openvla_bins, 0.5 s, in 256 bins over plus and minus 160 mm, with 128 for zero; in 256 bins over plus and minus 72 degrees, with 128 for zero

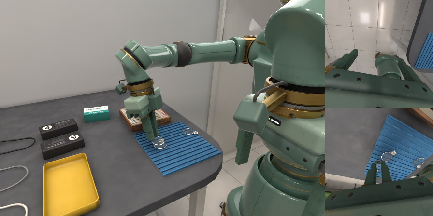R -28 73 553, 20 93 32, 43 -38 82, 13. L 158 108 291, 1 91 42, -33 -40 86, 110. Camera 358, -1 -91 -42

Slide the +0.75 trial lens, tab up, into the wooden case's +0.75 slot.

118 92 165 169 133 192 24 128 128 128 128 128 128 255
